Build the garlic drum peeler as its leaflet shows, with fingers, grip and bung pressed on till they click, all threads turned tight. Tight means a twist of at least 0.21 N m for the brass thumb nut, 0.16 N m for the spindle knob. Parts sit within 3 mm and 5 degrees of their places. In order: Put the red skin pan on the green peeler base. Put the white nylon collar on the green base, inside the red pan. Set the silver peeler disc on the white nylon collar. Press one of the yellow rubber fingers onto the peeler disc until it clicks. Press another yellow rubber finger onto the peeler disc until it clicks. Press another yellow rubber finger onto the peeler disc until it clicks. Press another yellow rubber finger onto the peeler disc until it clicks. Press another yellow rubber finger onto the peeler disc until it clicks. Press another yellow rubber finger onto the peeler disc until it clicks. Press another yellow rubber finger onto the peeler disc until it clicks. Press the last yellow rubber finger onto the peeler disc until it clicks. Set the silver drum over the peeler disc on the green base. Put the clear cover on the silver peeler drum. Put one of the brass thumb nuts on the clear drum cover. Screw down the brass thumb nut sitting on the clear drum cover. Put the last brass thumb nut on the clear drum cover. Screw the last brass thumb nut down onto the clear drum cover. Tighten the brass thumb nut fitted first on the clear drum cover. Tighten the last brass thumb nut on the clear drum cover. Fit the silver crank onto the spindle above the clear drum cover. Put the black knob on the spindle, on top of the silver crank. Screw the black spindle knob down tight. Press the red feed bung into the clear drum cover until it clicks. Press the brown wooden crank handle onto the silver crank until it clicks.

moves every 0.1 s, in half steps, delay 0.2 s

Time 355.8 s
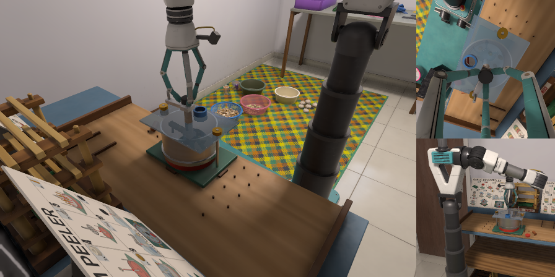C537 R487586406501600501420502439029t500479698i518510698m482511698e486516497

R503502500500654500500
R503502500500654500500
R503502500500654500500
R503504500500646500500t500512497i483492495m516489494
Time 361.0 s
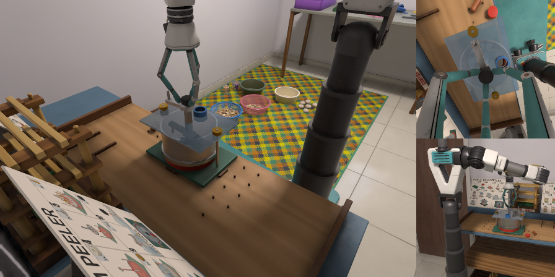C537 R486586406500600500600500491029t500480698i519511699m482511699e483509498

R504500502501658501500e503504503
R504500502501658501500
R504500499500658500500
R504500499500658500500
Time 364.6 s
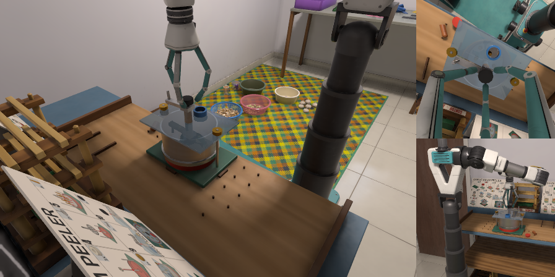C537 R487586406501600501579500439043t500472700i524514699m476514699e484511497

R503500500499346501500
R503500500499346501500e494474505
R504500499500346500500
R504502499500346500500
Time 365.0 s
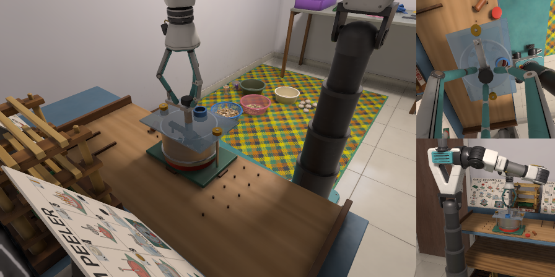C537 R487586406500600500598500521043t500472700i524514699m476514699e483509497

R504502499500346500500
R504502502500346500500
R504500502500366500500t500506500i495497500m504498500
R504500502500402500500t500512500i491494500m509495500
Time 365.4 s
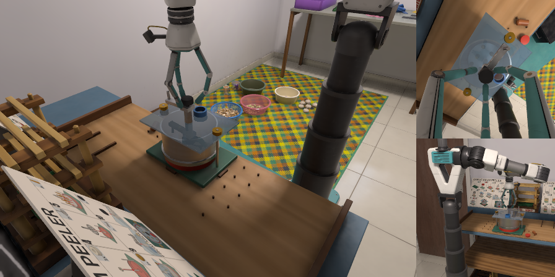C537 R487586406500600500547500588043t500472700i524514699m476514699e482507497

R503500500500440500500t500512500i490494500m510494500
Rt500504498i495497498m504498499
Rt500509495i488491494m511494495
Rt500515494i481486491m519489492
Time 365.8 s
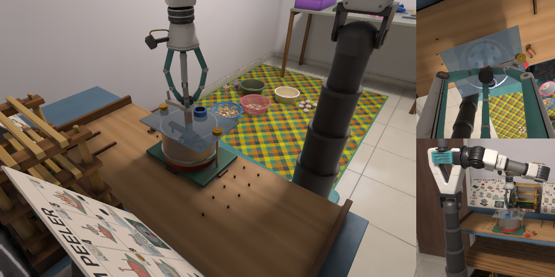C537 R487586406500600500494500600031t500479701i519512701m481511700e482506497

Rm519490493
R503498500499500501500t500515495
hold
hold
R503498500500550500500
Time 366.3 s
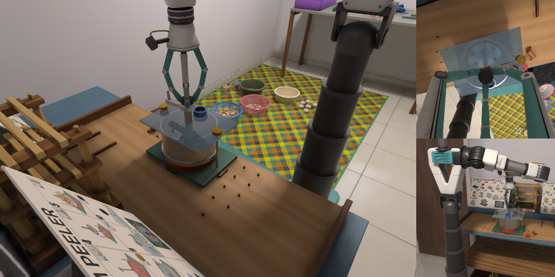C537 R487586406500600500492500600029t500479699i518512699m481510699e482506497

R503500500500598500500
R503500500500640500500
R503500500500652500500
R503500500500656500500
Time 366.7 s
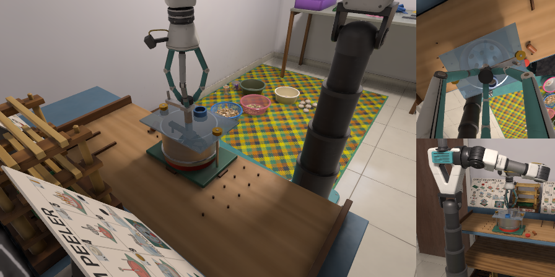C537 R487586406500600500513500599029t500479699i519511699m482511699e482506497

R503500500501658501500e501502504
R503498500501658501500t500515495i480488492m519488492
R503500500501658501500t500516495i478487491m520487492
R503500500500658500500t500517495i477486491
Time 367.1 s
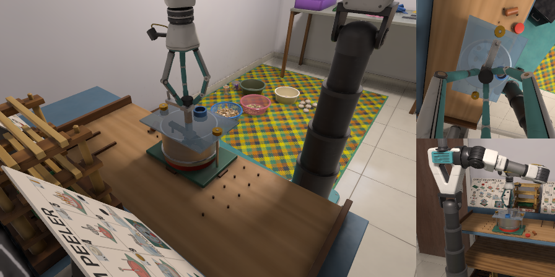C537 R487586406500600500584500555029t500479699i519510699m482511699e483508497

R503500500500658500500
R504500502500658500500
R504500499500658500500
R506500500500658500500
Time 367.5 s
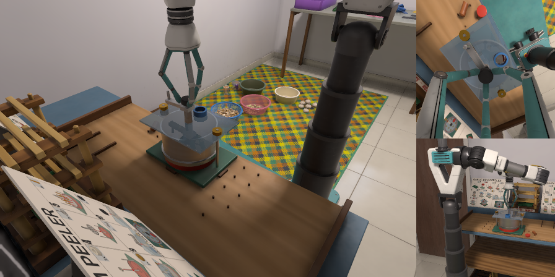C537 R487586406500600500595500469029t500479699i519510699m482511699e483510497

R504500499500658500500
R504498499500658500500
R504500499500658500500i477487491m521487492e504504504
R504498499500658500500
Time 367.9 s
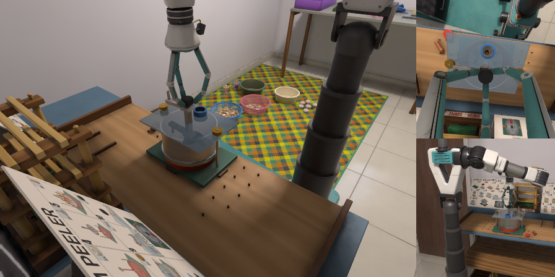C537 R487587406501600500535500406029t500479699i518510699m482511699e485513498

R504500499500658500500
R504500499500658500500
R504500499500658500500
R504500499500658500500
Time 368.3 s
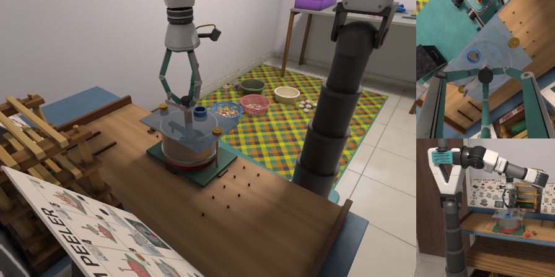C537 R487587406501600500449500414029t500479699i518511699m482511699e485515498

R504500499500658500500
R504500499500658500500
R504500499500658500500
R504498499500658500500e508516500
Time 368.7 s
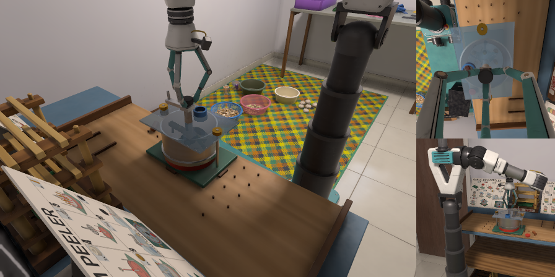C537 R487587406500600499401500485029t500479699i518511699m482511699e487518498

R503500497500650500500t500513497i483489494m516489494
R503500497500606500500t500504499i494496498m505496498
R503500500500546500500t500499500i501500500m499500500
R503500500501468501500t500498500i501500500m499500500
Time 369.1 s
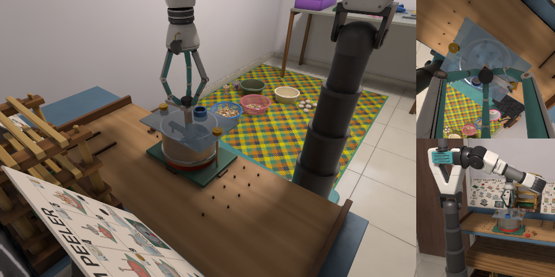C537 R487587406500600499426500567029t500479699i518511699m482511699e489523498

R503500500501406501500t500498500i501500500m499500500
R503500500500368500500t500498500i501501500m499501500
R503500500500352500500t500497500i503501500m498502500
R503500500500348500500m498502500
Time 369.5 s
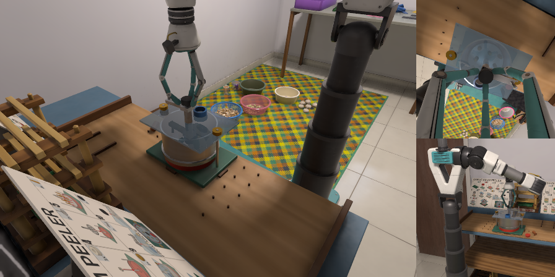C537 R487587406500600500428500569034t500477699i520512699m479511699e489523497

R503500500500346500500i502501500m498501500
R503500500500346500500t500499500
R501500501501346499500t500498500i501500500m499500500
R503500500500346500500i501500500
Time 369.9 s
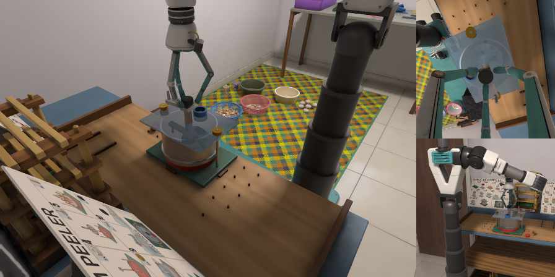C537 R487586406500600500400500492040t500474699i523514699m477514699e487519497

R503502500500346500500e489470502
R503502500500346500500
R503500500500346500500
R503500500500346500500
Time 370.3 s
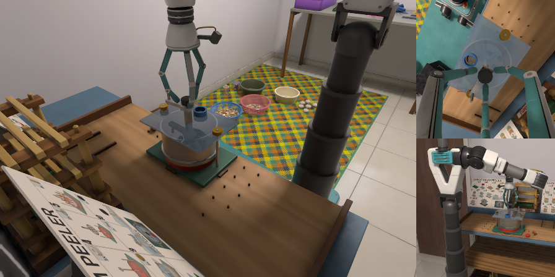C537 R487586406500600500442500418042t500472699i524514699m476514699e486516497

R503500500500346500500
R503500500500346500500
R503500500500346500500
R503500500500346500500
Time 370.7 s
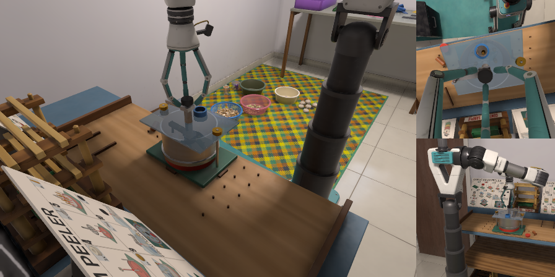C537 R487586406500600500526500403042t500472699i524514699m476514699e484512497

R503502500501344501500
R503500500500344500500
R503500500500346500500
R503500500500346500500e494474505
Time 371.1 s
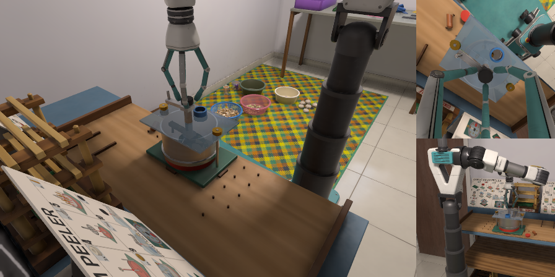C537 R487586406500600500591500457042t500472699i524514699m476514699e483510497

R503500500499346501500
R503500500499346501500
R504500499500346500500
R504502502500346500500
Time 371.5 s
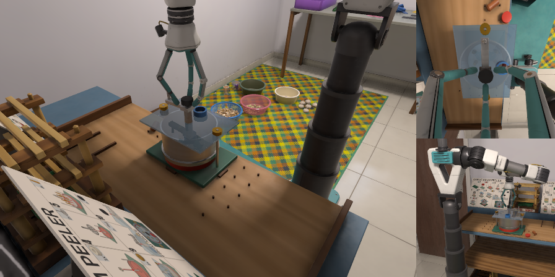C537 R487586406500600500591500542042t500472699i524514699m476514699e483508497

R503500500500352500500t500502500i498499500m502499500
R503502500500382500500t500507500i493496500m507496500
R503500500500420500500t500511500i490494500m510494500
R503500500500458500500t500502500i499500500m501500500
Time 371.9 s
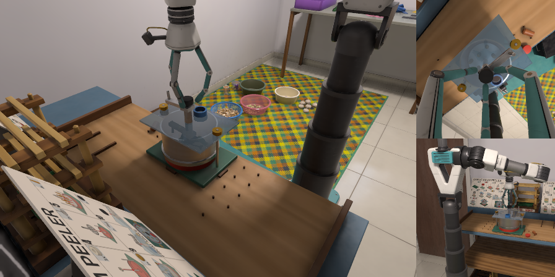C537 R487586406500600500526500596042t500473699i524514699m476513699e482506497

Rt500503498i493495497m507497497
Rt500510496i485489493m517492493
Rt500517494i477485490m524488490
Rm523489491
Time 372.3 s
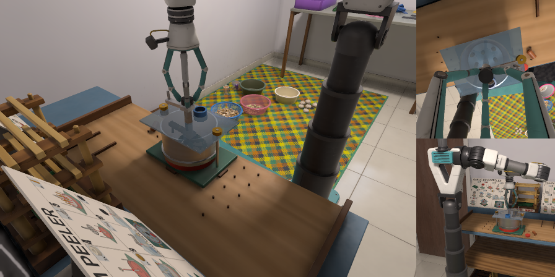C537 R487586406500600500491500600032t500478699i519512700m480511699e482505497

hold
Rt500515495
hold
hold
R504496499
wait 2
R503496500499548501500
R503498500499598501500
R503498500499640501500
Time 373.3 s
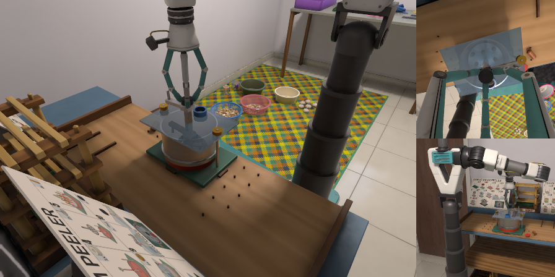C537 R487586406500600500491500600029t500479698i518511699m482510698e482505497

R503498500500654500500
R503498500500658500500
R503498500500658500500e501500504
R504498499500658500500
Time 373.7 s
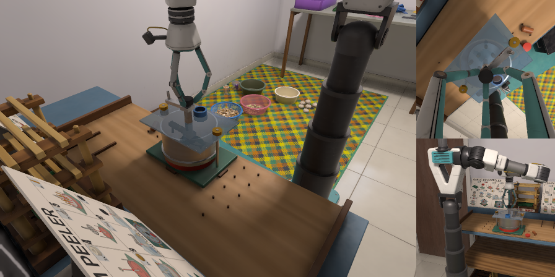C537 R487586406500600500552501586029t500479698i519510699m482511698e483507497

R504498499500658500500
R504498499500658500500
R504498499500658500500
R504498499500658500500i476488491m520487492
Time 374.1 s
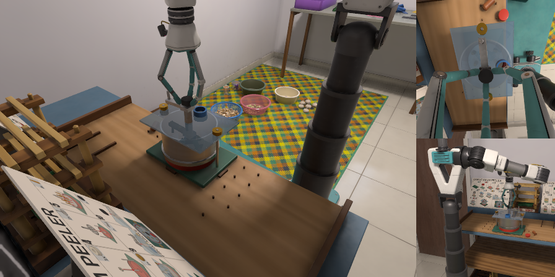C537 R487586406500600500599500513029t500479698i519510699m483511698e483508497

R503498500500658500500
R503498500500658500500
R503498500500658500500
R504498499500658500500e504504504
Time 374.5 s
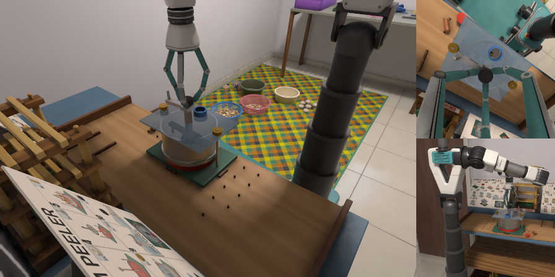C537 R487587406500600500573500431029t500479698i519510699m482510698e484511497

R504498499500658500500
R504498499500658500500
R504498499500658500500
R504498499500658500500
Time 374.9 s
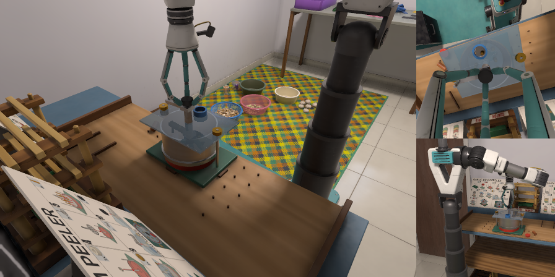C537 R487587406500600500492500400029t500479698i519510699m482510698e485513497

R504498499500658500500
R504498499500658500500i478488491m522490492
R504498499500658500500
R504498499500658500500e507510505
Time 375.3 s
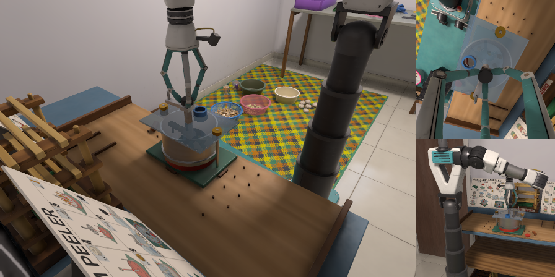C537 R487587406500600500417500444029t500479698i518510699m481509698e486516498

R504498499500658500500
R504498499500658500500
R504498499500650500500t500511497i483490494m517491494
R504498499500606500500t500504499i494497498m506497498
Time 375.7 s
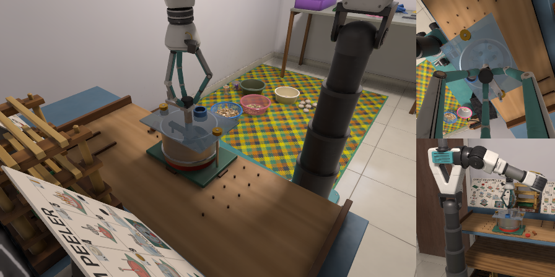C537 R487587406500600500404501529029t500479698i518511699m482510699e488520498

R503498497500546500500t500499500i500501500m499500500
R503498497500470500500t500499500i500501500m499500500
R503498500500410500500t500498500i501500500m499500500
R503500500500374500500t500497500i502500500m499500500
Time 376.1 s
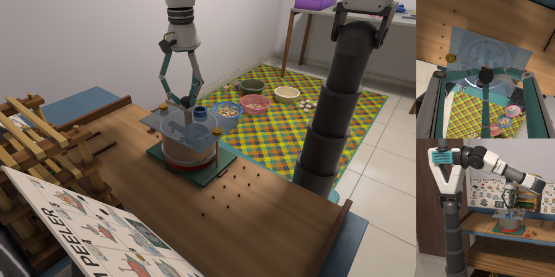C537 R487587406500600499442501581032t500478698i520512699m481512699e489523497

R503500500500358500500t500498500
R503502500500354500500t500500499
R503502500500352500500t500501500
R503502500499352501500m501500499
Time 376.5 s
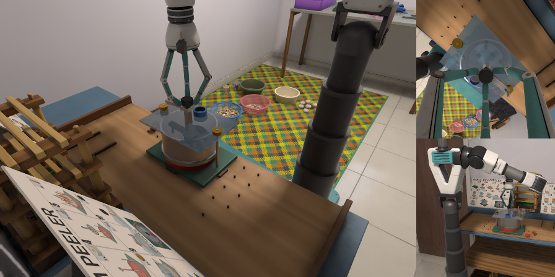C537 R487586406501600500407501536037t500475698i521512699m478512699e488520497

R503502500500352500500
R503500500500352500500
R503500500500352500500e488468505
R503500500500352500500
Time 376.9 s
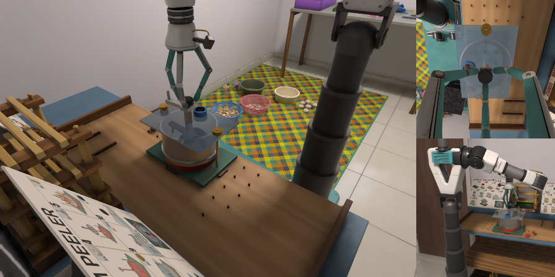C537 R487586406500600500411500455036t500476698i522512699m478512699e486517497

R501500501500352500500
R503500500500352500500
R503502500500352500500
R503500500500352500500
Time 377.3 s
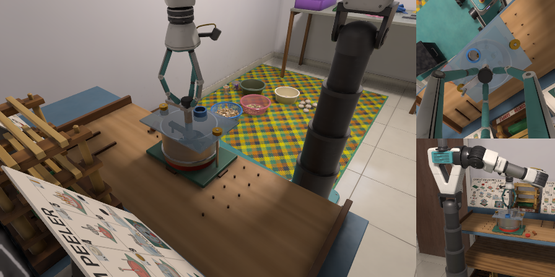C537 R487586406500600500474500404036t500476698i522512699m479512698e485514497

R503502500500352500500
R503500500500352500500
R504502499500352500500
R503500500500352500500
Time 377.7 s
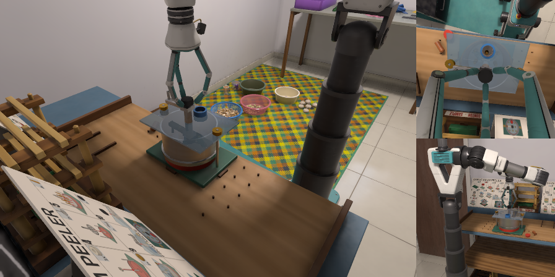C537 R487586406500600500554500416036t500476698i522512699m479512698e484511497

R503500500500360500500t500500501i498499500m500500501
R504500502500398500500t500497501i493496500m505497501
R503500500500442500500t500498501i499500500m500500501
R503500500t500507499i492494497m507496498
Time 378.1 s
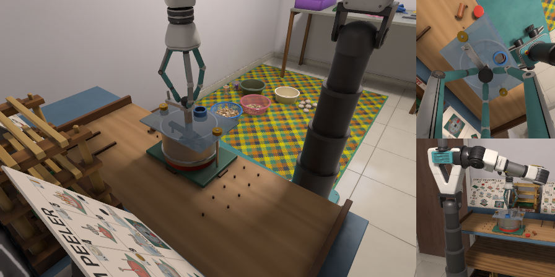C537 R487586406500600500599500483036t500476698i521512699m479512699e483510497

Rt500515496i483489493m516491494
Rt500518494i477485490m522488491
Rt500510497i485490495m514492495
Ri485490495
